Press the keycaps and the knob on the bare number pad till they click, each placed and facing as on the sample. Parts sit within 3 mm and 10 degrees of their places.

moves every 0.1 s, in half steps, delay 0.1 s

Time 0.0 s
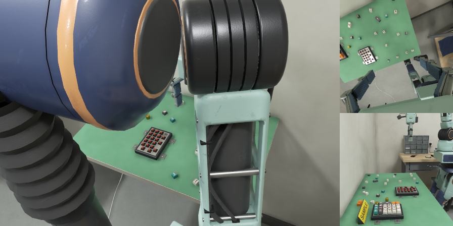C543 R508640394500600499584499446138e511539312

hold
B500501500
B500504500
B499509500
B498514500
B498518500
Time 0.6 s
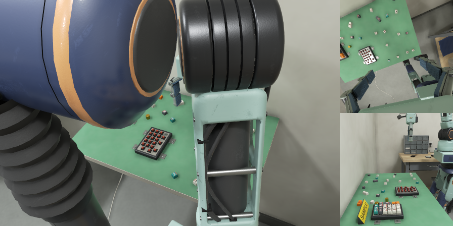C543 R507640395500600499584500446138e510539313

B498521500
B497524500
B497528500
B497531500
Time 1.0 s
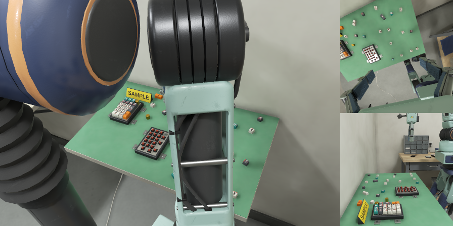C543 R499640399500600499584500446138e502539317

B497534500
B496536500
B496537500
B496538500
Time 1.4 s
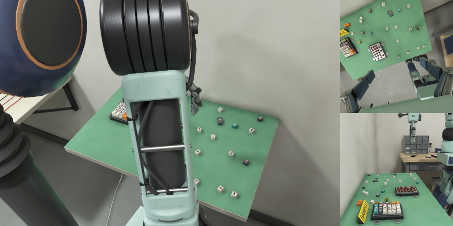C543 R484640406500600499584500446138e485539325

B496537500
B496538500
B496537500
B496536500
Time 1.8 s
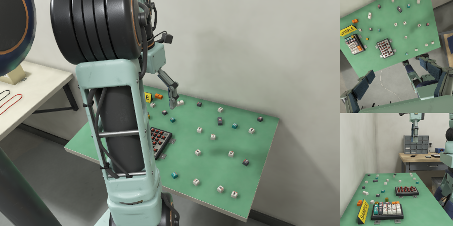C543 R469640414500600499584499446138e471539333

B496535500
B497532500
B497529500
B497526500
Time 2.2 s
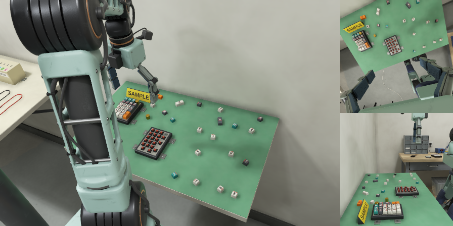C543 R457640419500600499584499446138e461539338

B497523500
B498519500
B499515499
B499512499
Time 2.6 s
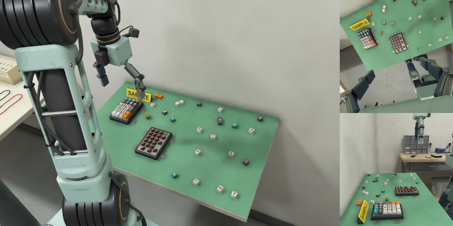C543 R448640424500600499584499446138e452539342

B499507500
hold
hold
hold
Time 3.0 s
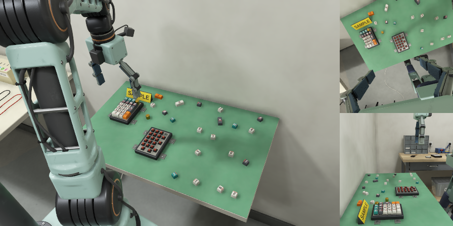C543 R445640425500600499584499446138e449539344

hold
R500502500500500500460
R504514500500502500460
R513528502501506502460
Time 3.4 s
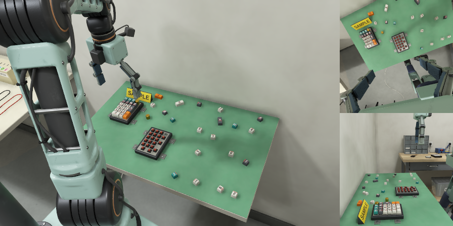C543 R446640425500600499584499446136e449539344

R531542505501514502460
R551552505500524500460
R577562508500536500460
R597568511500544500460
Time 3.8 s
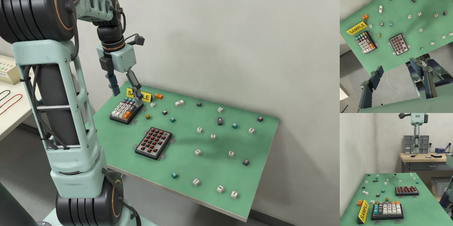C543 R452648426499600499578500437083e450539348

R609576513502550499460
R615582514502554499500
R613582515502554499500
R616586513501554497500
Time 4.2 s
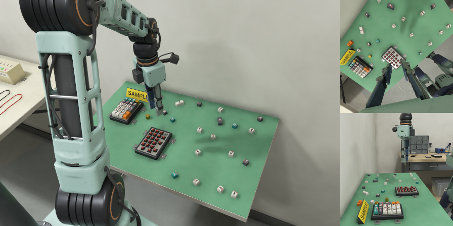C543 R474665429499600500550500413029e456544360

R616586513501554497500
R613582515502552499500
R610576514502550499500
R607574512502548499500
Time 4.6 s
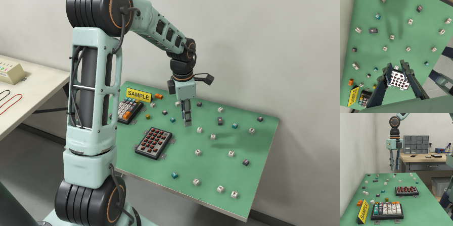C543 R499683432499600499512499401029e466554376

R585564511502540499500
R565558508501530497500
R536544507501518497500
R516532504
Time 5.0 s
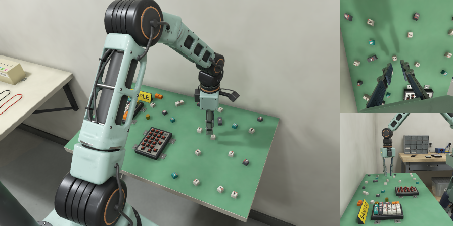C543 R518698434499600499482499402029e476567386

R504516502502502499500
hold
hold
hold
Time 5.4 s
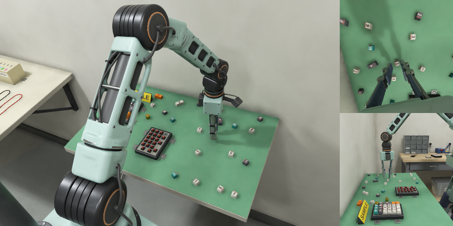C543 R520702434500600500478500403029e478570388

R497512499
R495522499
R496522498
R500512500502500499485
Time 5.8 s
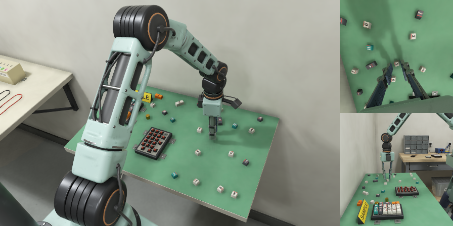C543 R519705434500600500478500402029e479572389

R500506500
hold
hold
hold
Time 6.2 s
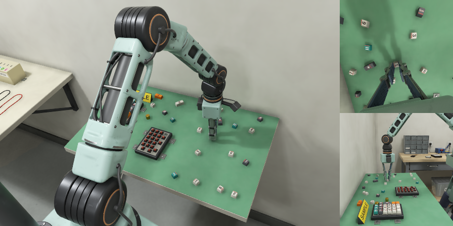C543 R519706434500600500478500402016e479572390

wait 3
R500498500
R497490499500490500500
R490480499500474500500
R473474497500446500500
R455474494497418499500
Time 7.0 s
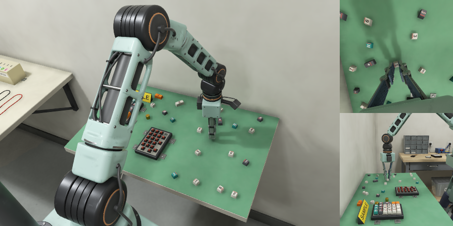C543 R518703434500600501491501400016e478568387

R431472494497400499500
R414474492500396500500
R404476491500394500500
R399478490498394501500
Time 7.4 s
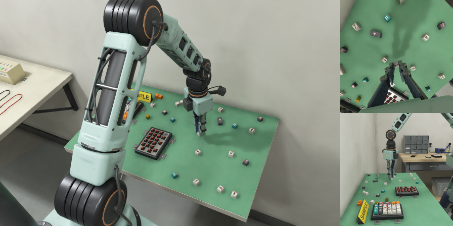C543 R505698433500600500553500415016e476562382

R397482491498394501500
R399488490500394500500
R396492489500392500500
R399496490498396501500
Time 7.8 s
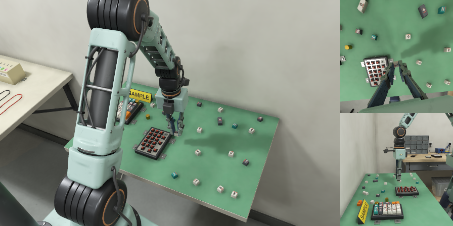C543 R483694430500600501598500480016e471556376

R404502491497396499500
R407506492498394501500
R424508493498400501500
R445510493500408500500
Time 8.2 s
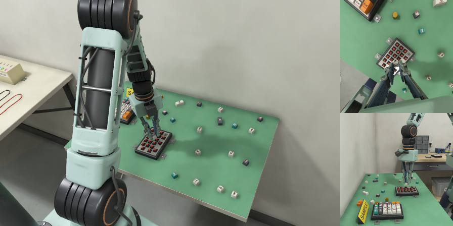C543 R460694428500600500578500563016e467555375

R465510495500432500500
R486506499501462502500
R496504500499484503500
hold
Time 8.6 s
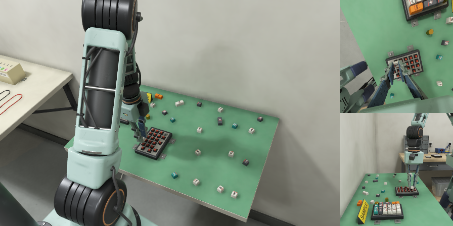C543 R453696427500600500545500590016e468555376

hold
hold
R500508500
R500518500500502500492
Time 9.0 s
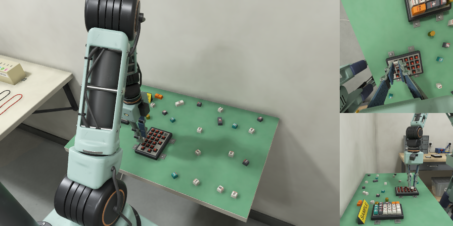C543 R453696427500600500543500590016e469556377

R500520500
R500516500
R502518499
R498520501
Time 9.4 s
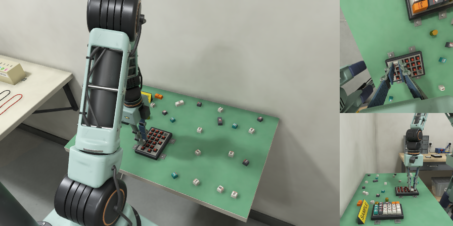C543 R453700427500600500544501590016e469558380

R500528500
R500534500
R501534502
R501532502
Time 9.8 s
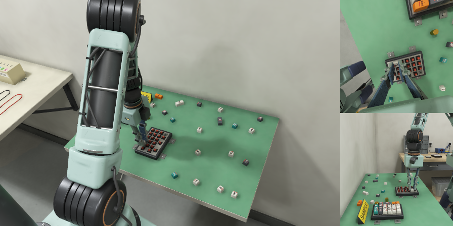C543 R453700427500600500544500590015e469558380

R498518501
R498504501500500500510
R498500501500500500506
hold
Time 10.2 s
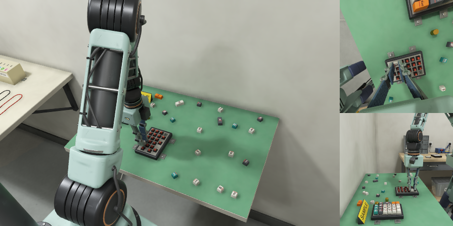C543 R453700427500600500544500590016e469558379

hold
hold
hold
R503484498
R509468495500500500508
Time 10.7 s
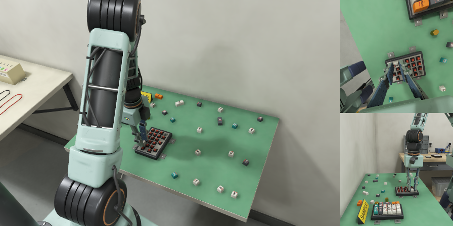C543 R453701427500600500544500590022e469558380

R529468478
R552478463
R581486444500502500500
R598492429
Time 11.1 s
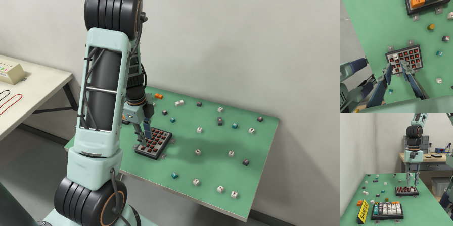C543 R459695423500600500544500590030e471553372

R609498420500504500500
R609504420
R610510422499504498500
R610512419
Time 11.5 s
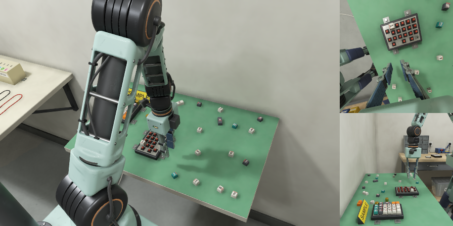C543 R481694407499600501546500589030e480549359

R610514419499504498500
R609516420499504498500
R610518419497504499500
R610518422
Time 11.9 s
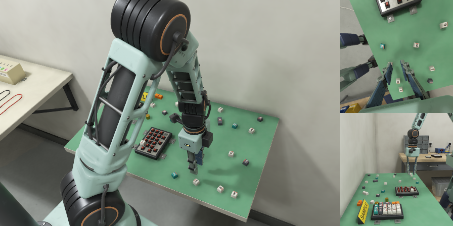C543 R505697390499600501548500587030e490550349

R598516429499502498500
R584514437
R555512459499502498500
R530510480
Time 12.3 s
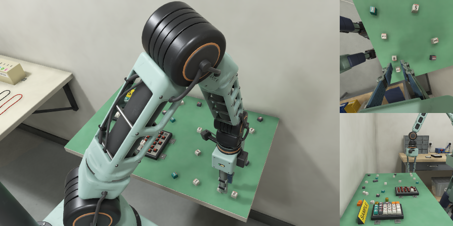C543 R527701373499600500550500587030e502555337

R510506494
hold
hold
hold
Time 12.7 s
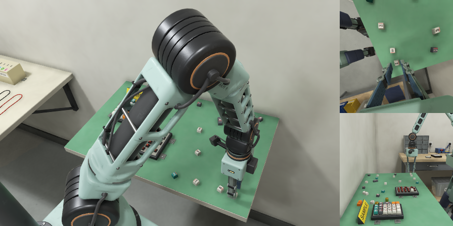C543 R530702372499600500550500586030e503555337

R499512503
R499522505
R499522505
R498514501499502498484
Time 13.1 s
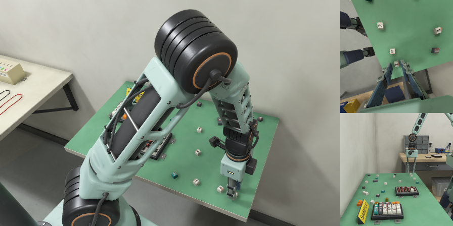C543 R529704372499600500550500586030e504557339

R499508498
R500502500500500500500
hold
hold
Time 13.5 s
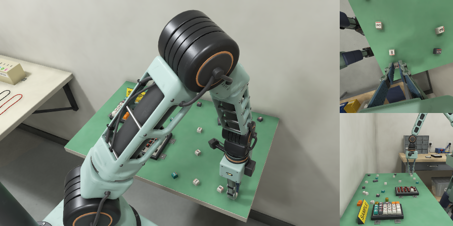C543 R529706373500600500551500586017e505558341

hold
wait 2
R498498501500502500500
R495484503500514500500
R489468509500534500500
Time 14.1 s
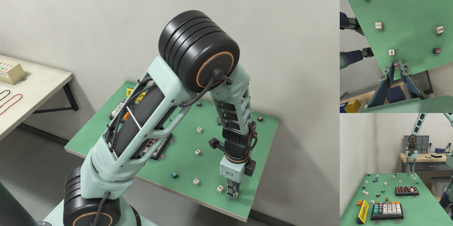C543 R529706373500600500552500585017e505558341

R471462522502564499500
R449464536501590502500
R426472555501602502500
R409476570501606502500
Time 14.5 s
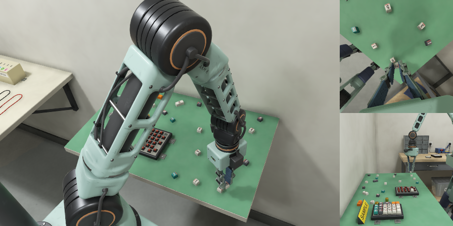C543 R519697380500600500592500538017e492550347

R395480578501608502500
R390484581501608502500
R390490581501606502500
R388492582501608502500
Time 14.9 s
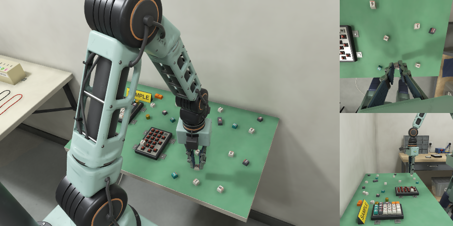C543 R496694397501600500592499460017e473547360

R391496580501606502500
R391500580502606503500
R391502580502608503500
R398504576501608502500
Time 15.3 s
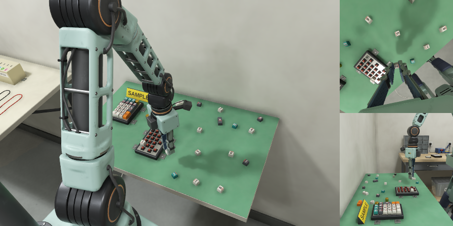C543 R476693412500600500545499411017e461548367

R415508561503608501500
R436510545503600501500
R462510527501576502500
R481508516501550502500
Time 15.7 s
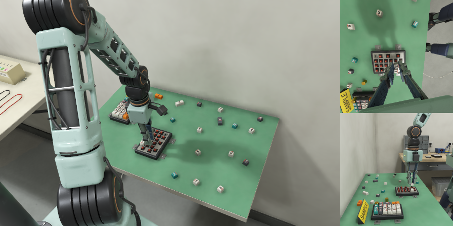C543 R459695424500600499466500406017e443553376

R493506504501524502500
hold
hold
hold
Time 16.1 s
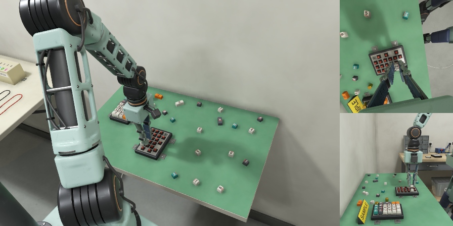C543 R458696424500600500457500410017e442554377

R500508500
R500518500500500500490
R500522500
R500518500
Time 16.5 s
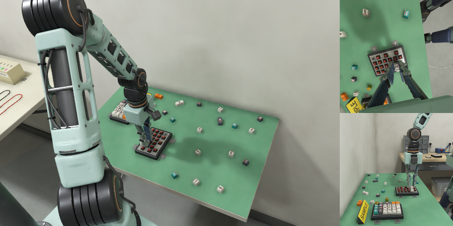C543 R458699424500600500456500410016e442555378

R500518500
R500522500
R500526500
R500532500
